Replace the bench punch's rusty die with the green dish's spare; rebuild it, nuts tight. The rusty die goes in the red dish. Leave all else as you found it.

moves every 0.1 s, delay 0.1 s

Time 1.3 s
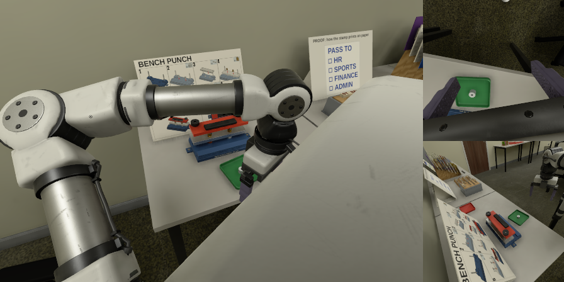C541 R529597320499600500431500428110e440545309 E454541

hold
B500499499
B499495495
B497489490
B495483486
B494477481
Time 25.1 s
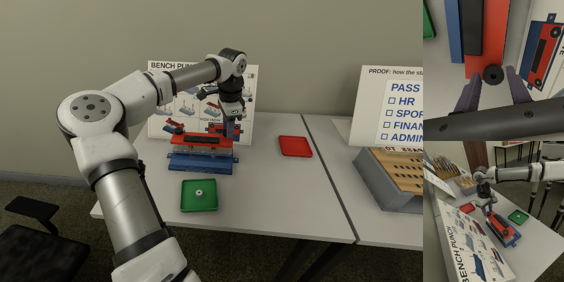C540 R514603383500600500487500599039e455547315 E505540

R500501501500561500500
R499501500501561500500
R499500500501561500500
R500500500501561501500
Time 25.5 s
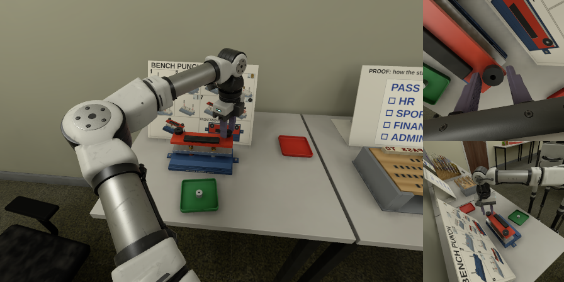C540 R514603383500600500568500574039e454552317 E505540

R501500500500561500500
R500501500500561500500
R499501500500561500500
R500500500501561500500
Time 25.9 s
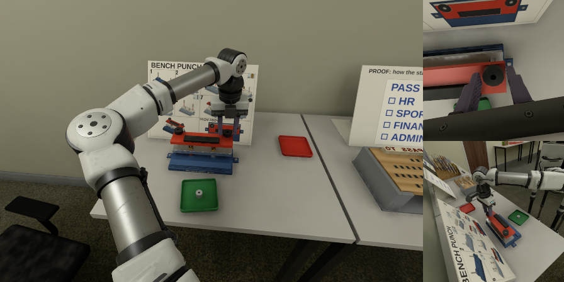C540 R514603383500600500600500494039e453557318 E505540

R500500500501561500500
R500500500501561500500e500511503
R500501500500561500500
R500500500500561501500
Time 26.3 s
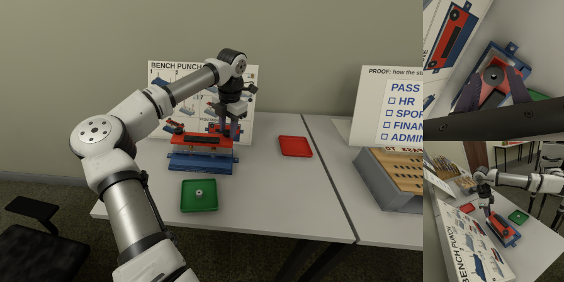C540 R514603383500600501557500418039e453561319 E505540

R500500500501561501500e500495499
R500500500500561500500
R500500500500561500500
R500500500500561500500
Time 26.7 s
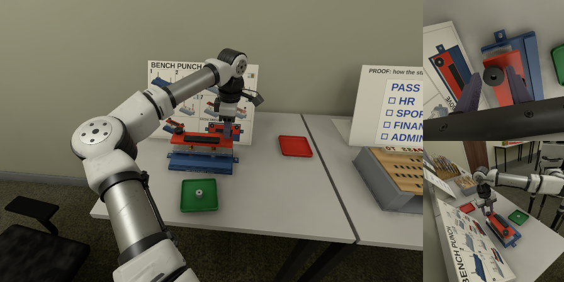C540 R514603383500600500472500404039e453561319 E505540

R500500500500561500500e500501500
R500500500500561500500e500492498
R500500500501561500500
R500500500501561500500
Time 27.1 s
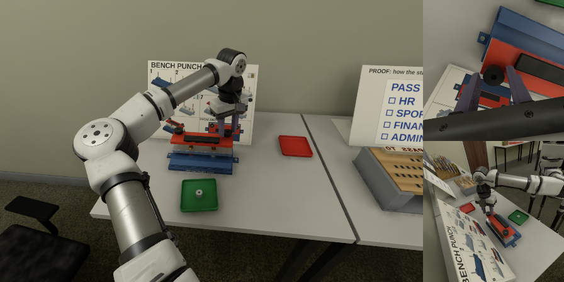C540 R514603383500600500408500462039e453561319 E505540

R500500500500557500483
R500500500500537501500
hold
R500500500500503500500
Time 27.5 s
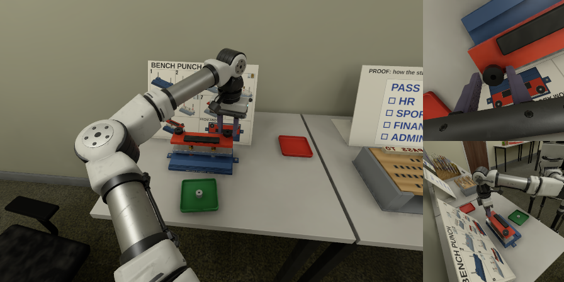C540 R514604383500600500406500535039e453563320 E505540

hold
hold
hold
hold
